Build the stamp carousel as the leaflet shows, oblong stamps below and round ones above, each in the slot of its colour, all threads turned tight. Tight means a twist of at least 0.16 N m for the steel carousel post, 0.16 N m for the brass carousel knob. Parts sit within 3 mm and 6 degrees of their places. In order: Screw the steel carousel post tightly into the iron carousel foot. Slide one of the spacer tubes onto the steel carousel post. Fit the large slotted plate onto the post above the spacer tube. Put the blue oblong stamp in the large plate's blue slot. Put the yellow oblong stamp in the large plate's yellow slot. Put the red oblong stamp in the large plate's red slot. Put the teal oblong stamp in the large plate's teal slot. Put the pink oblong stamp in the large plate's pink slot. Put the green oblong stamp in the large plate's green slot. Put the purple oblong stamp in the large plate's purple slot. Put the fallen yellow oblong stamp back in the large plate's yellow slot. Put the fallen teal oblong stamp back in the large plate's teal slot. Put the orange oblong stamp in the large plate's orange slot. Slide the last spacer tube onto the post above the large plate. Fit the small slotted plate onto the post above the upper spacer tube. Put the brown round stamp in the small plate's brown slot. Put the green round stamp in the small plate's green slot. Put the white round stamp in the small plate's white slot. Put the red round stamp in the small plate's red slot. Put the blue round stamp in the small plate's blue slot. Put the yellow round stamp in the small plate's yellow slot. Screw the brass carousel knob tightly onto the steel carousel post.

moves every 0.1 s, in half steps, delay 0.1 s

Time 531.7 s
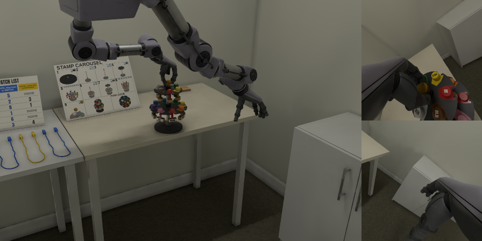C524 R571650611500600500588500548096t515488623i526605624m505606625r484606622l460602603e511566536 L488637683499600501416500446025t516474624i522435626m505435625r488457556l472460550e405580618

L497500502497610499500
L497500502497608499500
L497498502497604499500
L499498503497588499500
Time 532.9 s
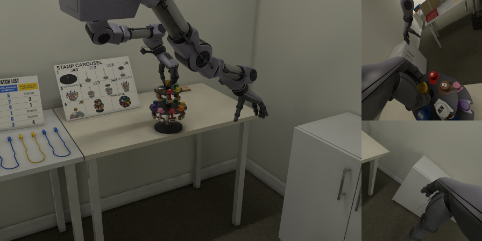C524 R571650611500600500588500548096t515488623i526605624m505606625r484606622l460602603e511566536 L487637683500600500419500558024t516474624i522435626m505434625r488457556l472460550e419569641

L499502503t502462484i498521492m500519491
L499504503
L501504502500508500500i498522492m500519491
L501502502500516500500t503463484
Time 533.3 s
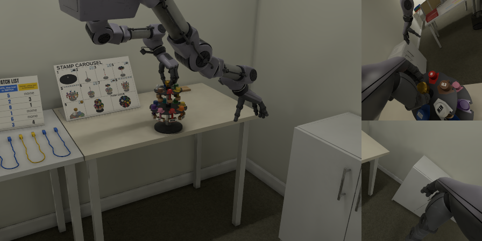C524 R571650611500600500588500548096t515488623i526605624m505606625r484606622l460602603e511566536 L487638683500600500419500559022t515472624i522435625m505435625r488457556l472460551e419569641

L501502502500524500500r500500499
L501502502500532500500
L501502502500536500500
L501502502500536500500
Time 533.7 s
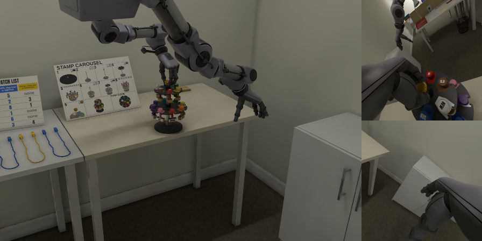C524 R571651611500600500588500548096t515488623i526605624m505606625r484606622l460602603e511566536 L487638683500600500432500573022t515472624i522435625m505435625r488457556l472460551e425568642

L501502502500536500500
L501502502500538500500
L501502502500538500500
L501502502500538500500
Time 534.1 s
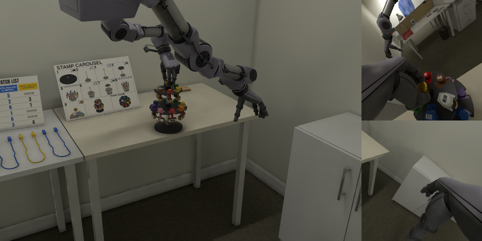C524 R571650611500600500588500548096t515488623i526605624m505606625r484606622l460602603e511566536 L487638683501600500453500588022t517472624i522435626m505435625r488457556l472460551e435566643

L500502500500538500500
L500502500501538502500
L498502501499532503500
L500502500498522501500t498464484i498523491l500500499
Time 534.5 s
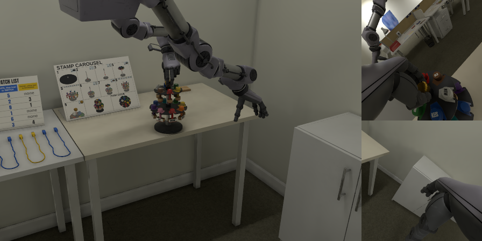C524 R571650611500600500588500548096t515488623i526605624m505606625r484606622l460602603e511566536 L487638683500600501477500597021t519471624i522435626m505435625r488457556l472460551e445563644

L498502501500514500500
L497502499
Lt495465484
hold
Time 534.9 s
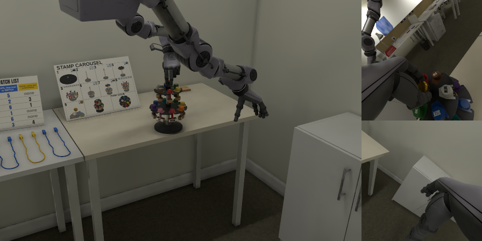C524 R571650611500600500588500548096t515488623i526605624m505606625r484606622l460602603e511566536 L487638683500600500484500599021t520471624i522434626m505436625r488457556l472460551e450560644

hold
L497502499500508500500
L497502499500514500500t494465484m500518492
L497502499500518500500
L497500499498516501500
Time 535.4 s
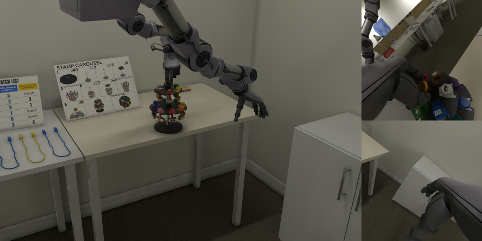C524 R572650611500600500588500548096t515488623i526605624m505606625r484606622l460602603e511566536 L487638683500600500489500599022t517472624i522434626m505436625r488457556l472460550e451560644

L497500499498512501500
hold
hold
Lt496472489i499518494m500513495
Lt498490497i500506498m500504498
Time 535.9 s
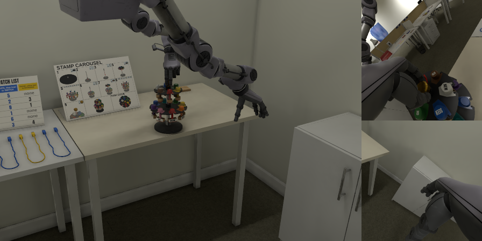C524 R572650611500600500588500548096t515488623i526605624m505606625r484606622l460602603e511566536 L487638683500600499494501600022t518472624i522434626m505436625r488457556l472460550e455557645

Lt500501500i500499500m500499500
hold
Lt499501500
Li500499500m500500499
Lt499502500i500497500m500498500
Lt498506500i501494500m500494500r500501503l500501503
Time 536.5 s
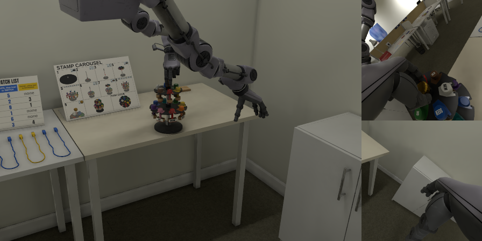C524 R572650611500600500588500548096t515488623i526605624m505606625r484606622l460602603e511566536 L487638683500600500495500600027t519474624i522432626m505434625r488457556l472460550e455557645

Lt497509500i501493500m500490500r500501505l500501504
Lt498506500i500496499m500490499r500501505l500501504
Lt498502500m500496500r500501505l500501505
Lr500501505l500501504
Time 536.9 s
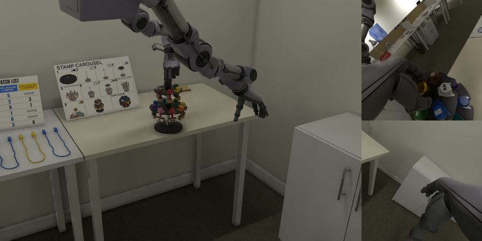C524 R571650611500600500588500548096t515488623i526605624m505606625r484606622l460602603e511566536 L487638683500600500496500600042t516482624i523425626m505425625r488458560l473461554e455557645

Lr500501505l500501504
Lm500501500r500501503
Lm500501500
hold
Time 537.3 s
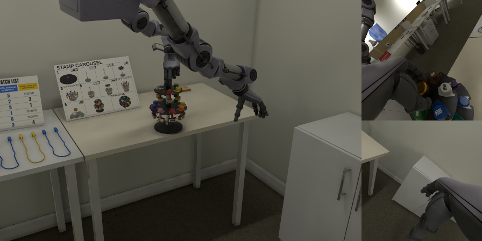C524 R571650611500600500588500548096t515488623i526605624m505606625r484606622l460602603e511566536 L487638683500600500496500600041t515481624i523425625m505425625r489460566l473462559e455557645

hold
L500474500
L500450496502496499500
L497454473502486499500
L499468446500476500500
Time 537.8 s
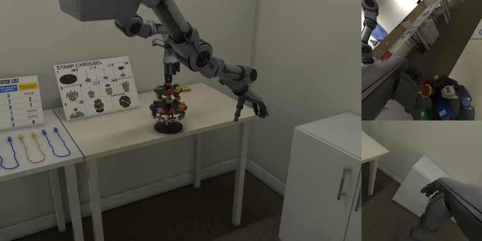C524 R571650611500600500588500548096t515488623i526605624m505606625r484606622l460602603e511566536 L487631683500600501494499600041t515481624i523425625m505425625r489460566l473462559e449561644

L500484429498468501500
L499498427497464499500
L497518428497462499500
L498538435499464498500
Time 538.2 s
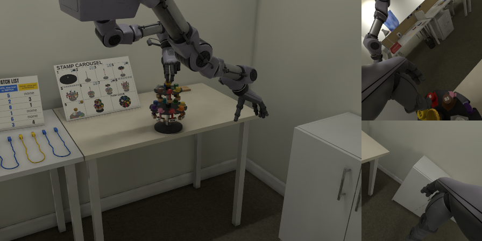C524 R571650611500600500588500548096t515488623i526605624m505606625r484606622l460602603e511566536 L487628670500600501474499597041t515481624i523425625m505425625r489460566l473462559e429571638

L501552438499464498500
L499558439499464498500
L498558442499462498500
L499558443500464500500
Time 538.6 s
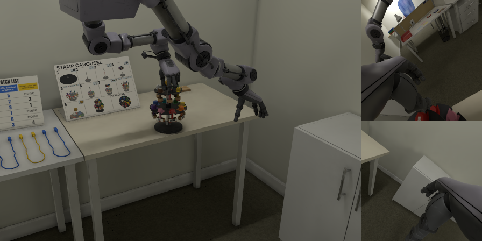C524 R571650611500600500588500548096t515488623i526605624m505606625r484606622l460602603e511566536 L487640655500600500447500585041t515481624i523425625m505425625r489460566l473462559e418577628

L499558443500464500500
L499558443499464498500
L498558444501466497500
L499556443502466499500
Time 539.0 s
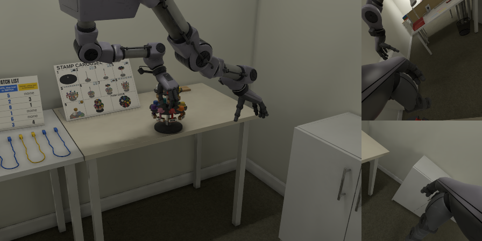C524 R571650611500600500588500548096t515488623i526605624m505606625r484606622l460602603e511566536 L486652643500600500426500567041t515481624i523425625m505425625r489460566l473462559e411582615

L499546451500470500500
L501536464500478500500
L501520483502488499500
hold
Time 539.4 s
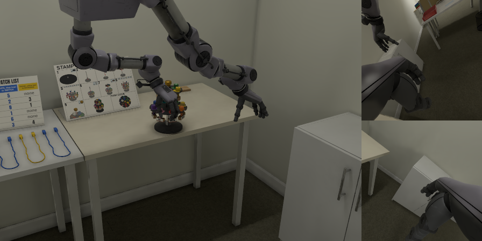C524 R571650611500600500588500548096t515488623i526605624m505606625r484606622l460602603e511566536 L487662634500600500414500552041t515481624i523425625m505425625r489460566l473462559e409584603

L500500500500500500500
hold
hold
Lt500503501i500496501m500503499
Lt500511502i501487503m500516489
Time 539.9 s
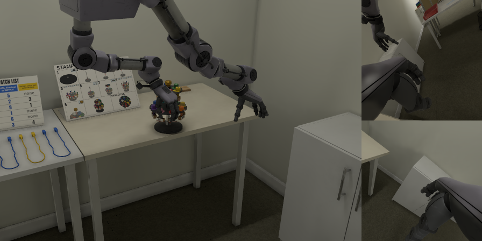C524 R571650611500600500588500548096t515488623i526605624m505606625r484606622l460602603e511566536 L487662633500600500414500551041t515481624i523425625m505425625r489460566l473462559e409585602

Lt500522501i502480502m500528472
Lt500526498i502476498m500525460
Lt501520497i502483497m500515465
Lt500511497m500505477
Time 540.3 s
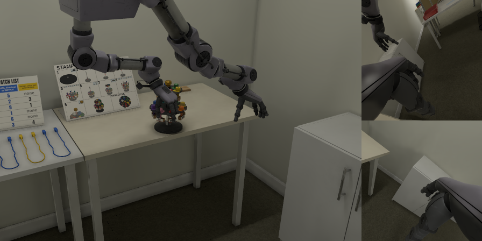C524 R571650611500600500588500548096t515488623i526605624m505606625r484606622l460602603e511566536 L487662633500600500414500551057t515501626i525405627m505452599r489460566l473462559e409585602

Lt500505499
Lm500501495
hold
B501500500
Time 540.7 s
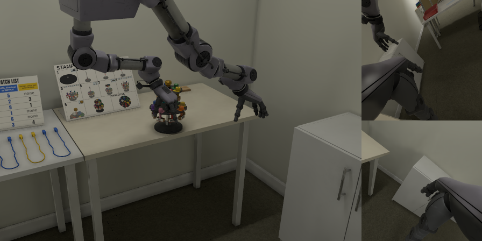C524 R571650611500600500588500548096t515488623i526605624m505606625r484606622l460602603e511566536 L487662633500600500414500551072t515513623i526395625m505457576r489460566l473462559e409585602

B508498500
B522493500
B536488500
B545485499
